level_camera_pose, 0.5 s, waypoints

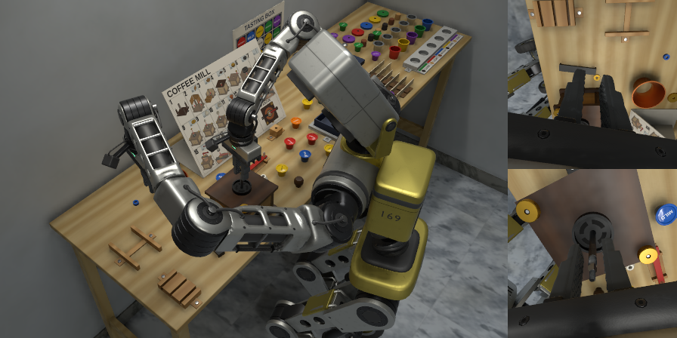R -35 975 982, -2 100 -1, -64 0 76, 22. L -238 837 805, 0 100 0, -58 0 81, 17. Base. Camera 1140, 0 70 71, 100 0 0
R491744495498600499436500576022 L440709451500600500442500581017 B500500500

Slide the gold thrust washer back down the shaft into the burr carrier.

R491726497497600497435500576022 L446726458489599500493500600034
